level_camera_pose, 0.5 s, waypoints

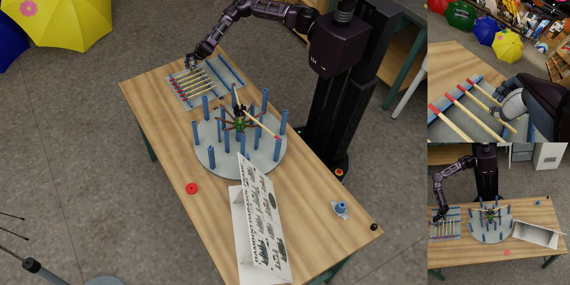R -196 1229 1377, -20 97 -13, -58 -1 82, 16, tips 12 25 104, 20 53 106, 5 53 105, -8 33 55, -18 33 50. Base. Camera 1310, -5 81 59, 100 6 0
R451807594480597487442499582016t500500500i500500500m500500500r500500500l500500500 B500500500

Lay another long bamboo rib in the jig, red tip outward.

R444814602476596486451500587016r500500499
